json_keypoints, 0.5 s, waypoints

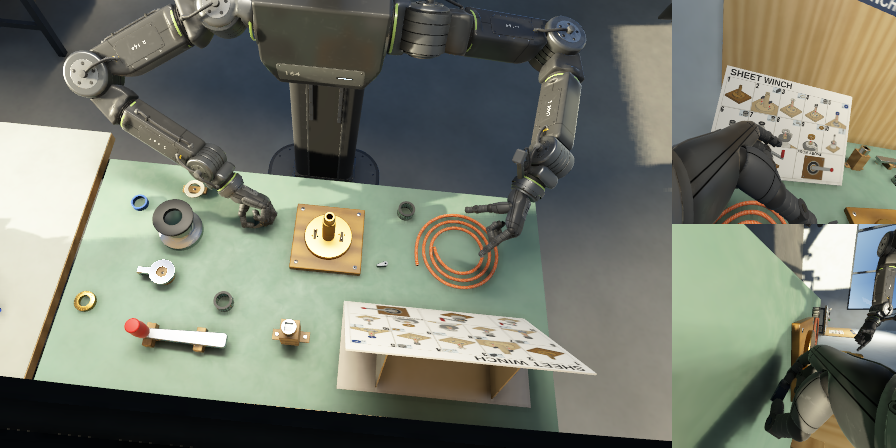R 406 -117 795, 68 15 -72, -26 97 -4, 12, tips 15 21 91, 15 54 92, 5 37 56, -8 35 50, -18 34 45. L 447 352 981, 21 -79 -57, -97 -26 0, 60, tips 13 11 103, 13 -88 104, 5 -37 62, -8 -33 56, -18 -33 50. Camera 840 64 1819, -41 0 -91, -9 100 4
{"right": {"points": [324.8, -135.4, 881.6, 410.5, -132.7, 796.1, 402.4, -102.0, 794.9], "thumb": [15.0, 20.8, 91.1], "index": [14.6, 53.7, 91.8], "middle": [5.3, 36.6, 56.4], "ring": [-8.1, 35.1, 50.3], "little": [-18.3, 33.9, 45.4]}, "left": {"points": [421.8, 447.6, 1049.3, 408.4, 342.2, 980.7, 485.8, 362.8, 980.6], "thumb": [12.7, 10.6, 103.2], "index": [12.9, -87.6, 104.3], "middle": [5.2, -36.7, 62.3], "ring": [-8.3, -33.2, 55.9], "little": [-17.8, -32.8, 50.4]}}

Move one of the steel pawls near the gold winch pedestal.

{"right": {"points": [310.5, -136.4, 854.4, 409.1, -129.0, 785.8, 405.6, -109.3, 785.9], "thumb": [15.0, 24.6, 89.0], "index": [15.6, 48.7, 89.7], "middle": [5.3, 37.6, 54.9], "ring": [-9.0, 35.1, 48.7], "little": [-17.8, 34.9, 43.7]}, "left": {"points": [421.8, 447.5, 1049.2, 408.3, 342.1, 980.6, 485.9, 362.8, 980.5], "thumb": [12.6, 10.3, 103.3], "index": [13.6, -89.0, 104.2], "middle": [5.1, -36.5, 62.9], "ring": [-8.3, -33.2, 55.7], "little": [-17.2, -32.9, 50.4]}}
